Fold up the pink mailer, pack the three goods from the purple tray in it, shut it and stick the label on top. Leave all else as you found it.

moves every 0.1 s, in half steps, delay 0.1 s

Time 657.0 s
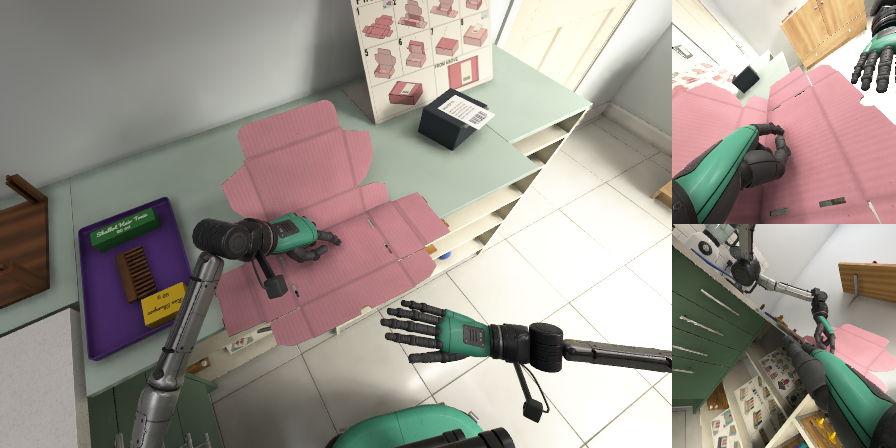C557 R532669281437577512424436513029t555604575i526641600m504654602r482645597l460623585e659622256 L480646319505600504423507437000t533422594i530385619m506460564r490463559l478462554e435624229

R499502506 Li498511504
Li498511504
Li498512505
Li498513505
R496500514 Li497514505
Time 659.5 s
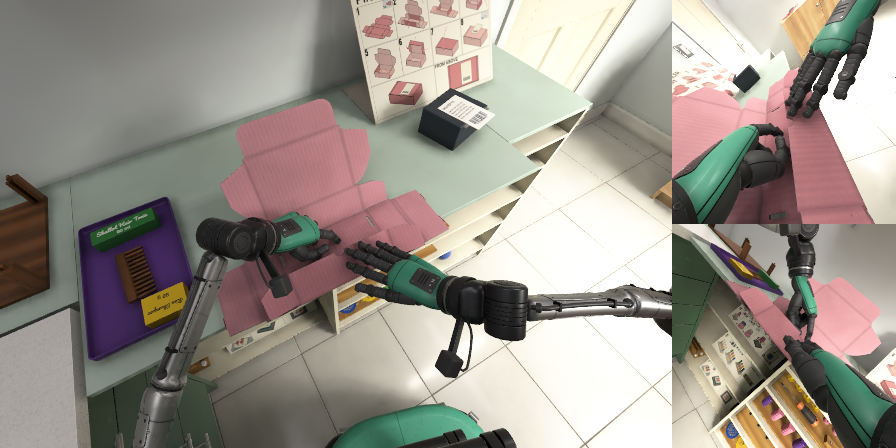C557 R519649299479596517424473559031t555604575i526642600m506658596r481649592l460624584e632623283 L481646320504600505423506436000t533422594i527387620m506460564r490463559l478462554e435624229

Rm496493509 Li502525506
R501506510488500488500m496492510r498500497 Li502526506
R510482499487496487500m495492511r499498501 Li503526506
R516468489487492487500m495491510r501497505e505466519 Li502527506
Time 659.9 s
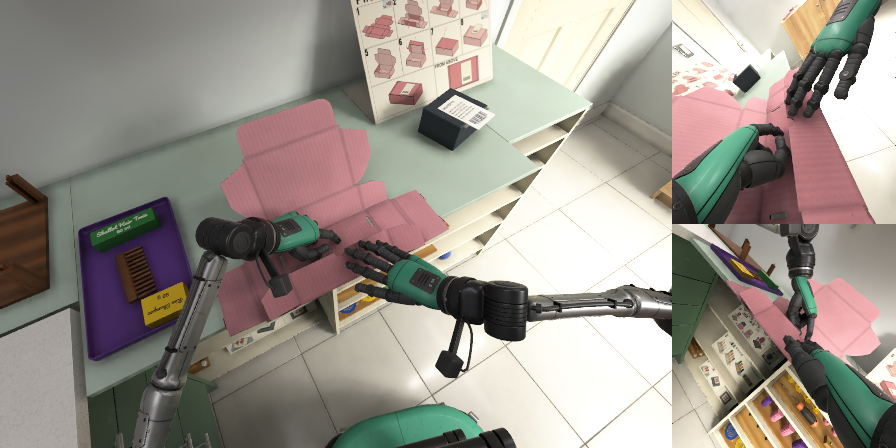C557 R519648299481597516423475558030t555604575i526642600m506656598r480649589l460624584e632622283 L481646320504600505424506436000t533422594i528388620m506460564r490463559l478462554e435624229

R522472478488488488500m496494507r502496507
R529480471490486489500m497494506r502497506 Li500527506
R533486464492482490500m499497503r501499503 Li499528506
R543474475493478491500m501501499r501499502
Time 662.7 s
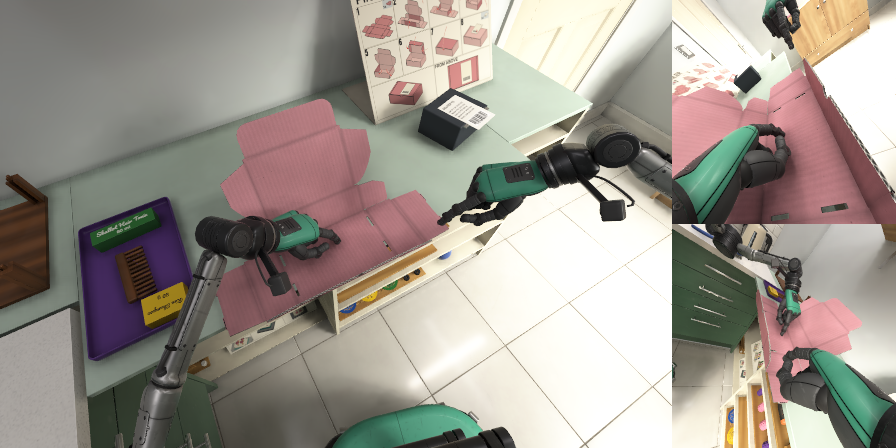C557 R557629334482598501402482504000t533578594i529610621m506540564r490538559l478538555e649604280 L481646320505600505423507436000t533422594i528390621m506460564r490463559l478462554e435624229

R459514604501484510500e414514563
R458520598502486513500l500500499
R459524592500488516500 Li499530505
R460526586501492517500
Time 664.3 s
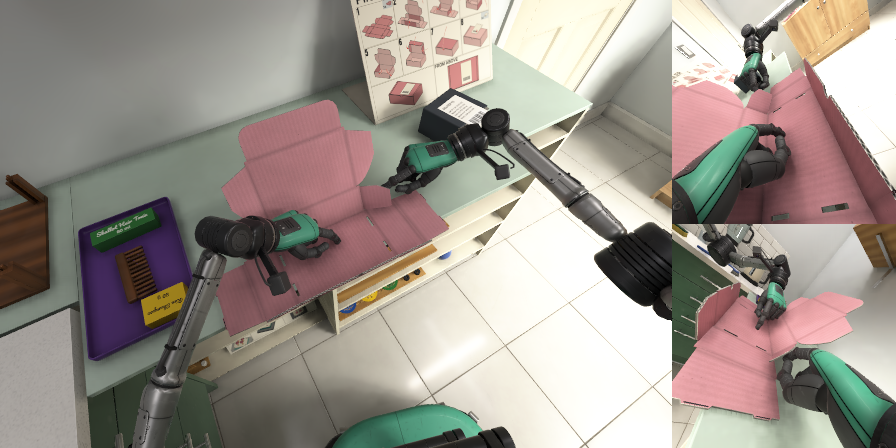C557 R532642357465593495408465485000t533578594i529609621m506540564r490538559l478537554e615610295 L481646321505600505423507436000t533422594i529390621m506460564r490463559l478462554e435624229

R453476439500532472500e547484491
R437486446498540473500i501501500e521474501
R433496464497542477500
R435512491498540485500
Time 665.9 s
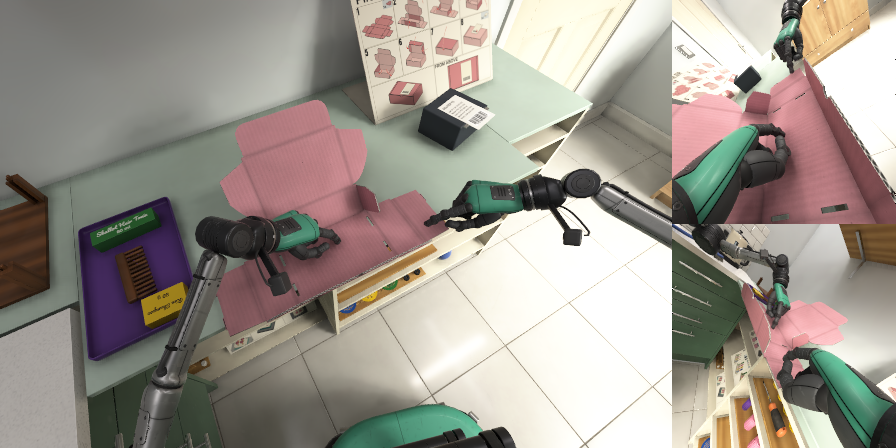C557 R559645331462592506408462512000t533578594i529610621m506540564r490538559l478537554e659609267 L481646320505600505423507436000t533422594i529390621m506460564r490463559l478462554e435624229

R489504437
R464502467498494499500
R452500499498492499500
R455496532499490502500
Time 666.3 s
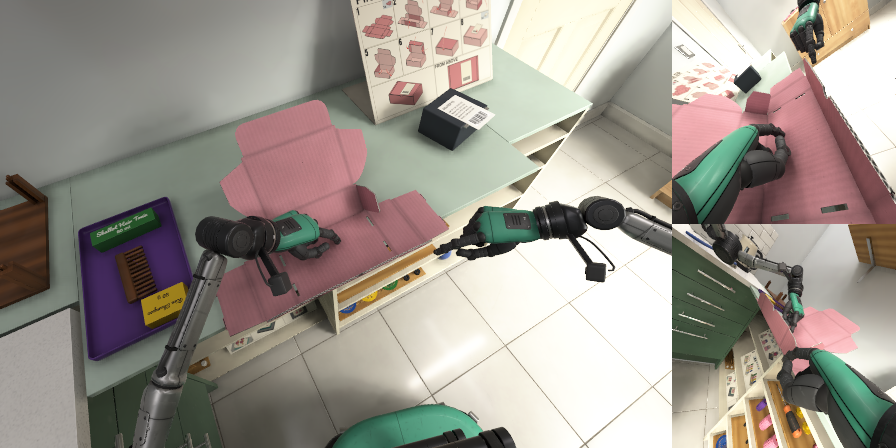C557 R554646320463593504408463508000t533578594i529610621m506540564r490538559l478537554e659609266 L481646320505600505424507436000t533422594i529390621m506460564r490463559l478462554e435624229

R461490558499482502500
R459484569500468500500
R452482565500458496500i499500500
R444482550501454491500
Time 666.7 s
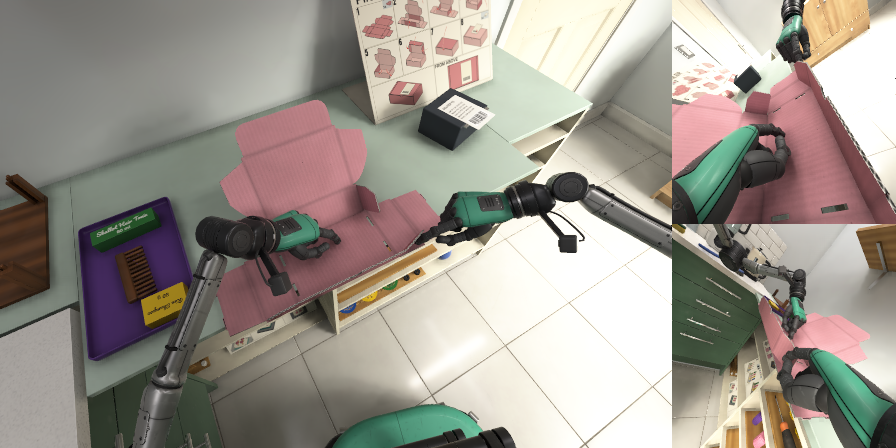C557 R545643332463593495408463487000t533578594i530609621m506540564r490538559l478537554e642616281 L481646320505600505423507436000t533422594i529390621m506460564r490463559l478462554e435624229

R438484533503456488500
R435486515506458483500i499502500e401466564
R436490499507460481500
R437496488508462484500i500502499
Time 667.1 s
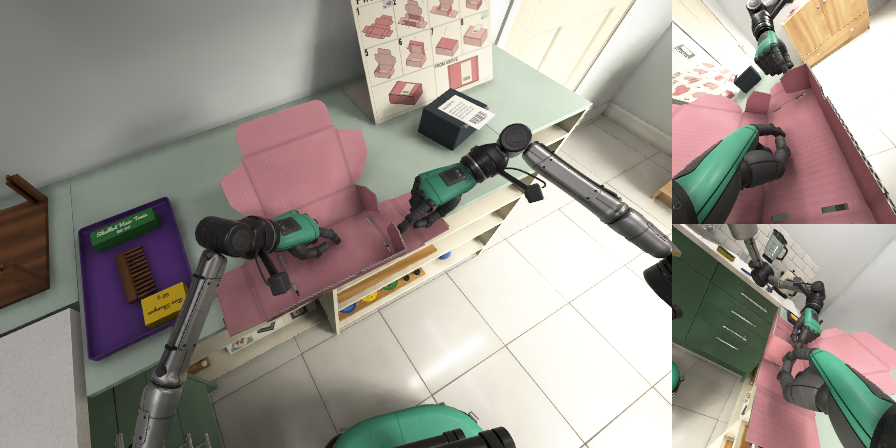C557 R532640335477597489414474456000t533578594i528609622m506540564r490538559l478537554e619610294 L481646320505600505423507436000t533422594i529390621m506460564r490463559l478462554e435624229

R447502475508466486500i500502499
R466508459506474490500i500503499
R491506476502492497500 Li498529505
R515498525497516505500i501502499
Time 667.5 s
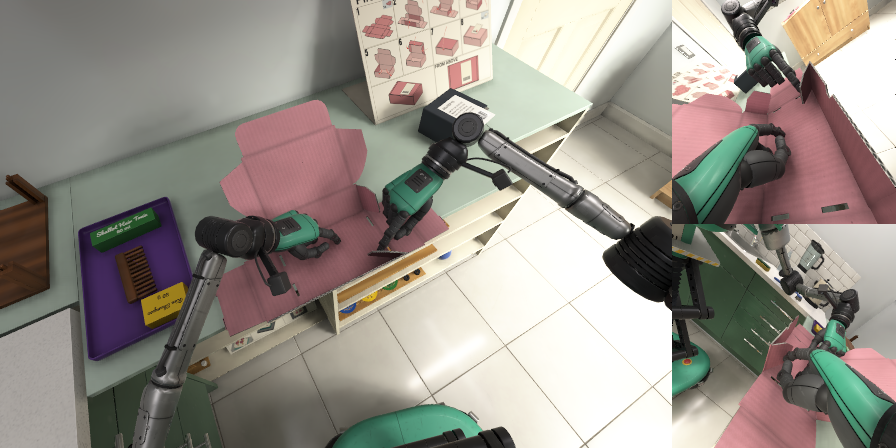C557 R526641328486598489422482441000t533578594i528611621m506540564r490538559l478537554e611609296 L481646320505600505423507436000t533422594i529390621m506460564r490463559l478462554e435624229

R542496555493534512500
R573506541490542517500i501499500e585520471
R584512515492544516500
R574508493497546512500
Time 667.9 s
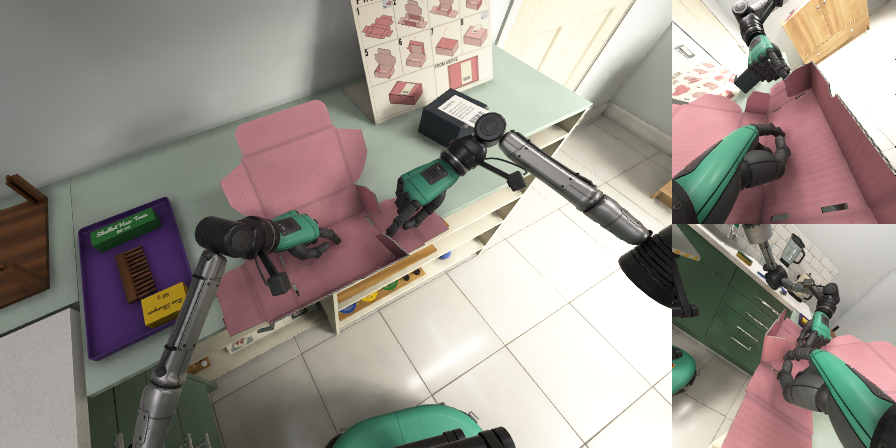C557 R539641336472595490411470467000t533578594i529611621m506540564r490538559l478537554e627612291 L481646320505600505423507436000t533422594i529390621m506460564r490463559l478462554e435624229

R559504479498546511500i500499501
R553506474497544512500
R555510475498540515500 Li499529505
R558512474500538519500
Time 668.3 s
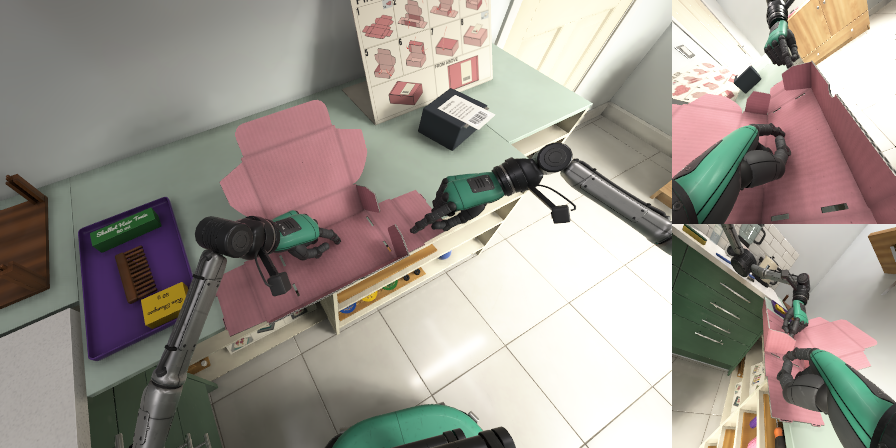C557 R550642332462593498408462494000t533578594i529610622m506540564r490538559l478537554e649614275 L481646320505600505423507436000t533422594i529390621m506460564r490463559l478462554e435624229

R562516474501536522500
R568526476502532527500e570470407
R563540480505528531500
R542552488509522528500
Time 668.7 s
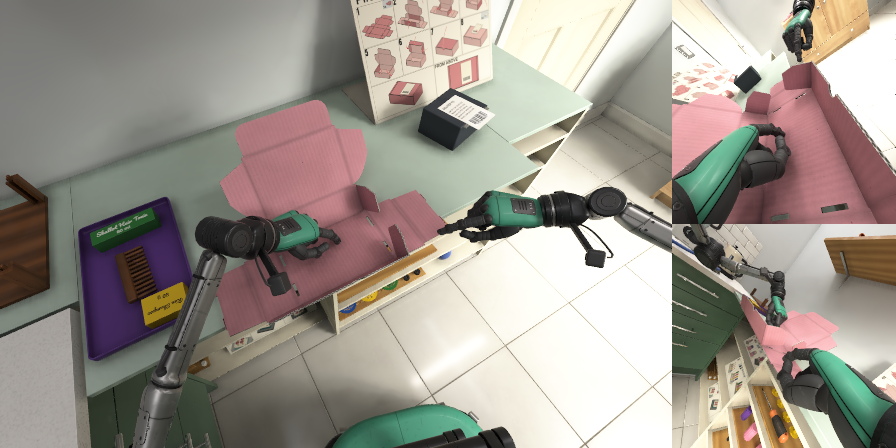C557 R565647327445582513420443519000t533578594i529610622m506540564r490538559l478537554e665609256 L481646320505600505423507436000t533422594i529390621m506460564r490463559l478462554e435624229

R522562494508514526500e495560446
R508572498507508523500e471598448
R495566513506506517500e455600466
R474536540e449570511
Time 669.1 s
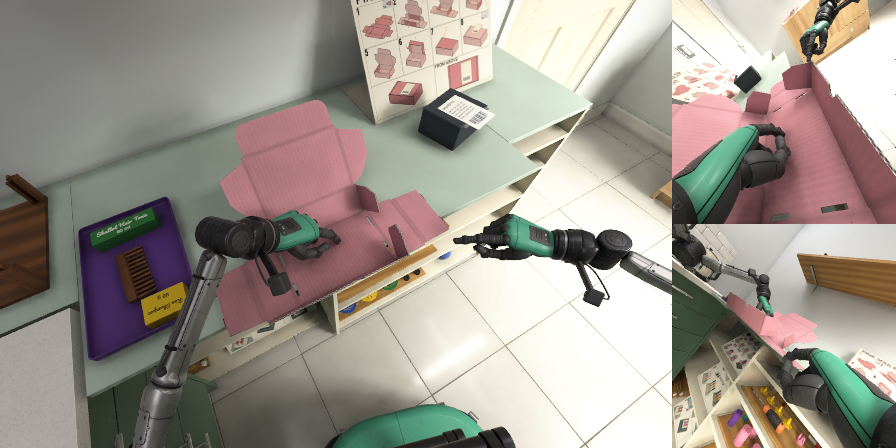C557 R568660327433571522432430522000t533578594i529610622m506540564r490538559l478537554e661625246 L481646320505600505423507436000t533422594i529390621m506460564r490463559l478462554e435624229

R465504554e462534540
R474482543
R486468524
R490446513499498497500i500501499
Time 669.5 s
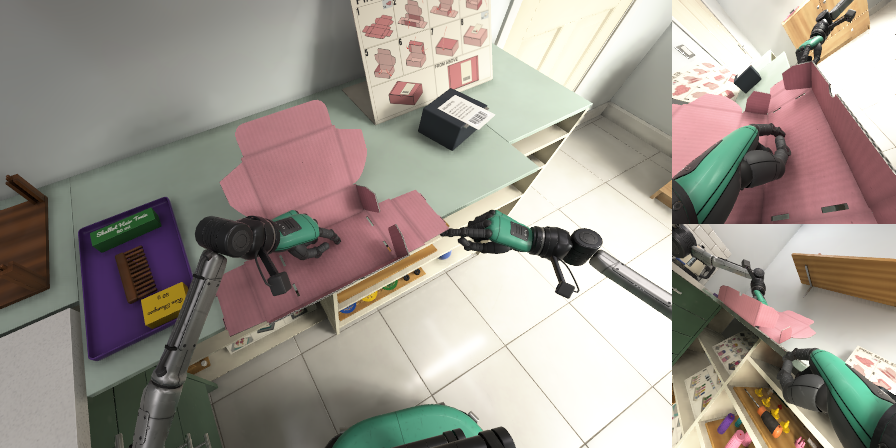C557 R562657335433571522433429522000t533578594i529610622m506540564r490538559l478537554e655629253 L481646320505600505423507436000t533422594i529390621m506460564r490463559l478462554e435624229

R488434504497496493500
R482430503496492491500
R483446501498490492500
R490472501
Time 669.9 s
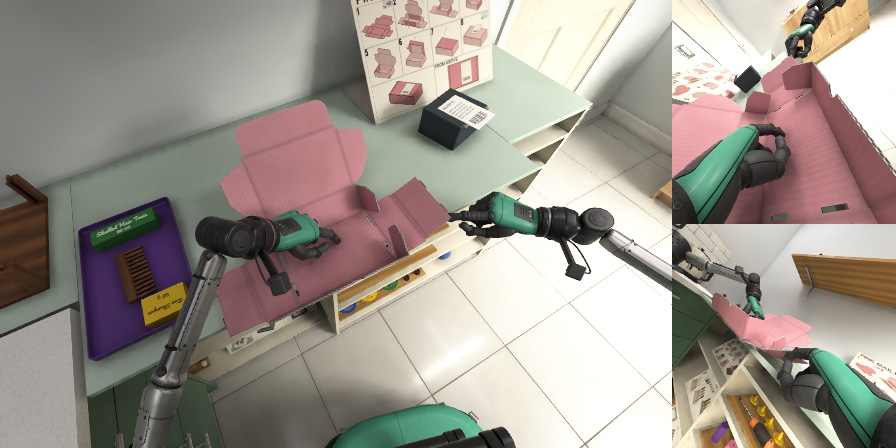C557 R560644336436575518428433519000t533578594i529609621m506540564r490538559l478537554e658621258 L481646320505600505423507436000t533422594i529390621m506460564r490463559l478462554e435624229

hold
hold
hold
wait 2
R495502501
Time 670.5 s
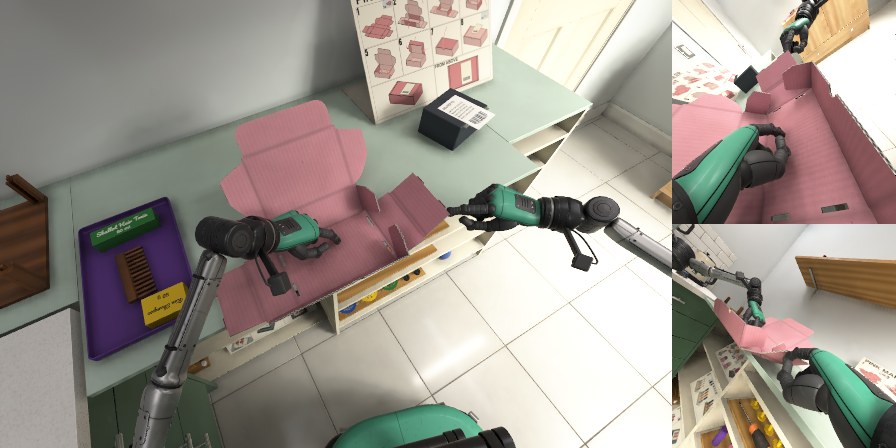C557 R559643335436575517428433518000t533578594i529610621m506540564r490538559l478537554e658621259 L481646320505600505423507436000t533422594i529390621m506460564r490463559l478462554e435624229

hold
hold
hold
R481476500497492493500
R466452498496484488500e492472544
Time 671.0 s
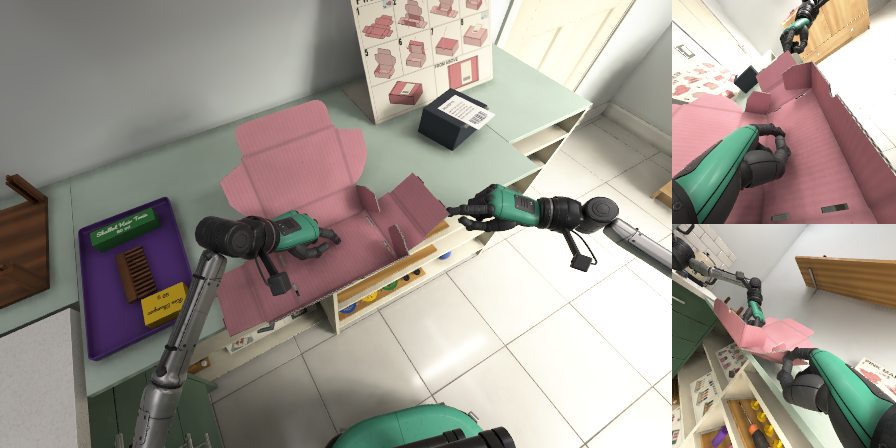C557 R558641335436576515426435517000t533578594i529610621m506540564r490538559l478537554e657620261 L481646320505600505423507436000t533422594i529390621m506460564r490463559l478462554e435624229

R457444498496478484500e482472554
R454452496496474484500i500502500e470482559
R448458494499472483500
R444466492499472483500
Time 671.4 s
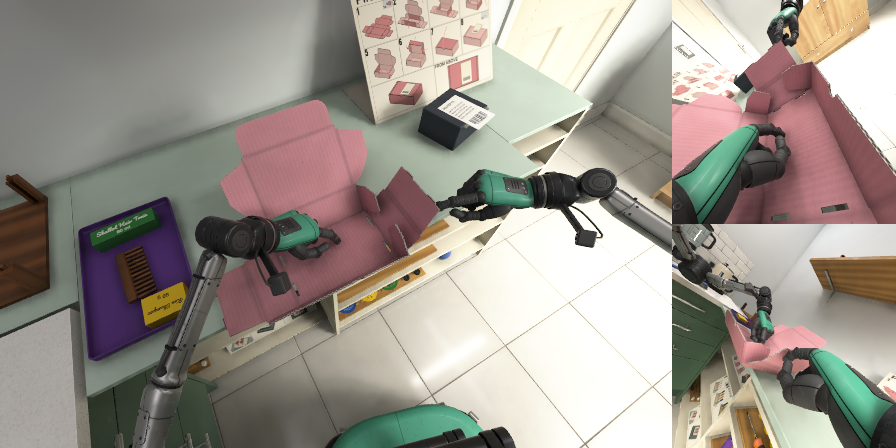C557 R548630333445583503417444503000t533578594i528610622m506540564r490538559l478537554e650616273 L481646320505600505423507436000t533422594i529390621m506460564r490463559l478462554e435624229

R440472487500474481500
R446478484500478481500i501501499
R483480485500488481500
R525480485501498482500
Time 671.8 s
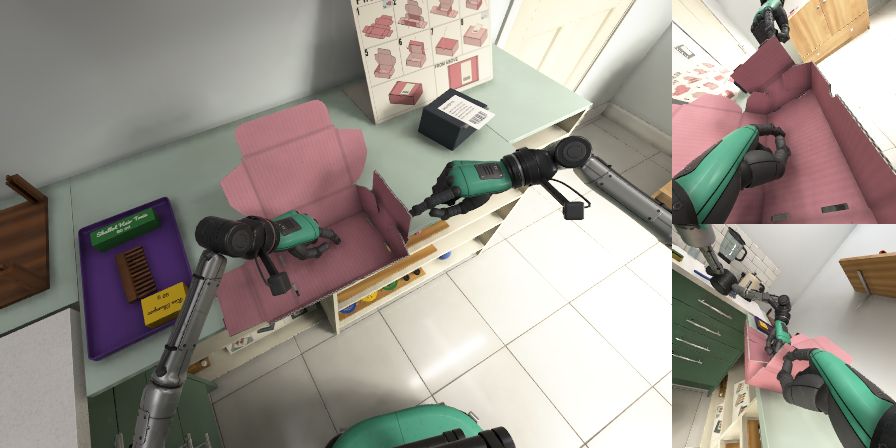C557 R539626329455589495411455490000t533578594i528610621m506540564r490538559l478537554e642613282 L481646320505600505423507436000t533422594i529390621m506460564r490463559l478462554e435624229

R539482470502504485500 Li498530505
R530486457501506487500
R514492469499504490500
Ri500499500
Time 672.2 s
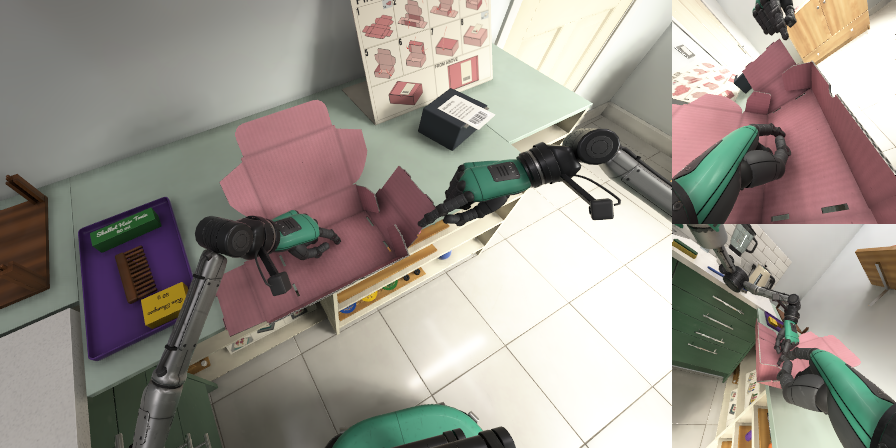C557 R548622322466594498406466492000t533578594i529611621m506540564r490538559l478537554e649608278 L481646320505600505423507436000t533422594i528390621m506460564r490463559l478462554e435624229

hold
hold
hold
hold
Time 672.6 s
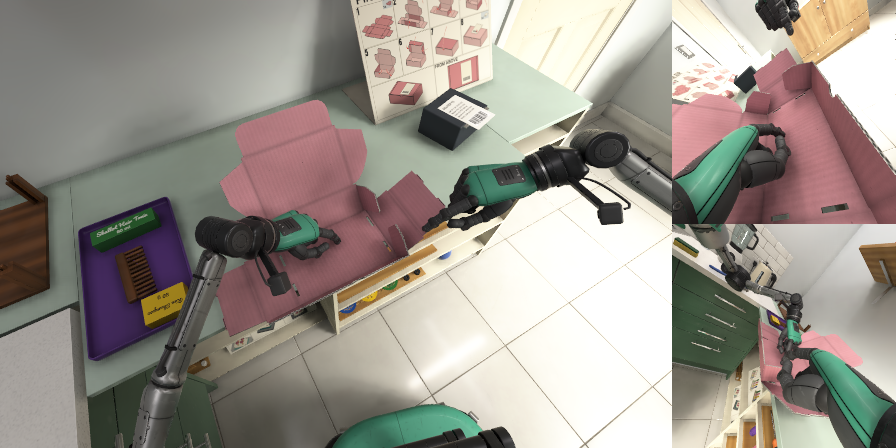C557 R548622322466594497406466492000t533578594i529610621m506540564r490538559l478537554e649608279 L481646320505600505423507436000t533422594i529390621m506460564r490463559l478462554e435624229

R459488529501490482500e444484555 L493504491
R419478554504478465500e381466601 L493480491
R400480566505476464500e354456599 L492476498i498525503
R407492561505480473500e363456569 L490472497i500506501
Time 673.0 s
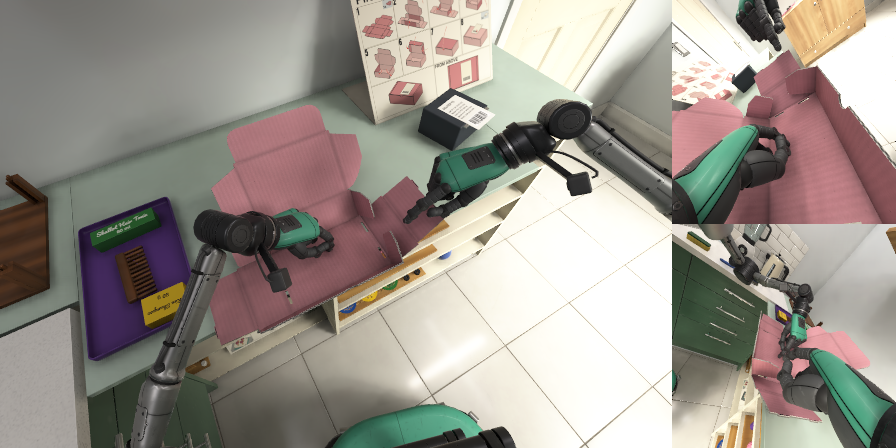C557 R534620331484599497403484480000t533578594i529610621m506540564r490538559l478537554e628602294 L480642319501600501423502437000t533423595i528416626m506460564r490463559l478462554e434622231

R444498534503488483500 L467446480500500500500i502482498
R483498509 L438426463505500496500i501482497
L421440453506500494500i500482496
L411466454508498491500i500490497
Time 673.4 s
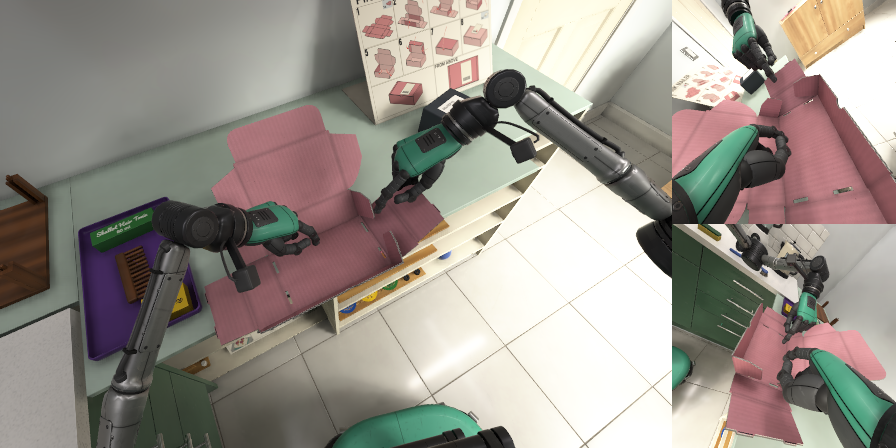C557 R528619335492600498404492475000t533578594i529610621m506540564r490538559l478537554e617598298 L467629311504600505423506436000t533422594i529395623m506460564r490463559l478462554e429616224

L399494458508496486500i500493498
L392512459510496483500e482490410
L388524461514494480500e497512419
L392528463516492481500
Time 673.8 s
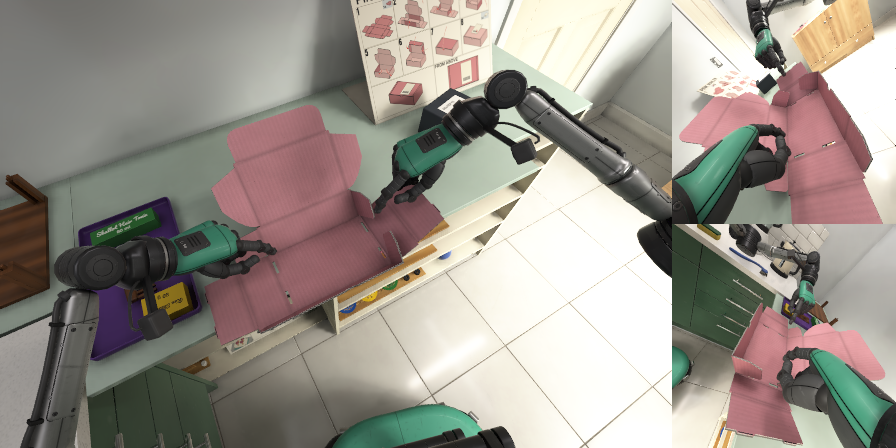C557 R527619335492600498404492475000t533578594i529610621m506540564r490538559l478537554e617599298 L447631304515598514427521435000t533422594i529390622m506460564r490463559l478462554e425614205

L431520475510496487500
L475508492
hold
hold
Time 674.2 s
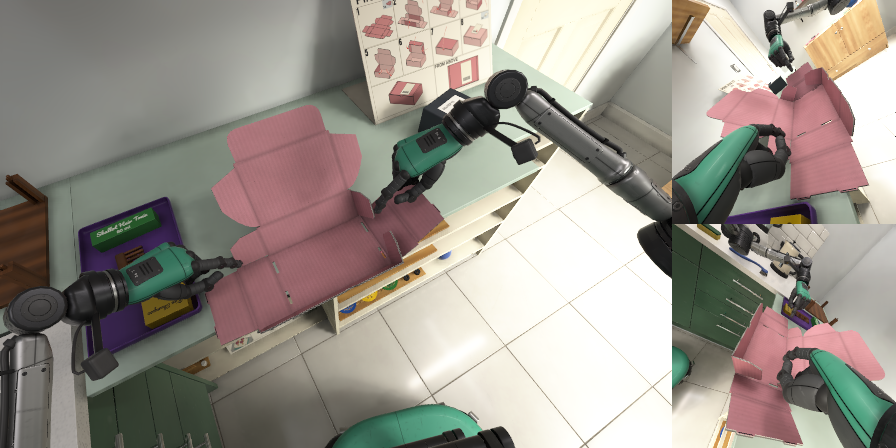C557 R528619335492600498404492475000t533578594i529610621m506540564r490538559l478537554e617599298 L438633301521596519429528435000t533422594i529390622m506460564r490463559l478462554e427618201

hold
hold
R501500498 L501498498
L504496498
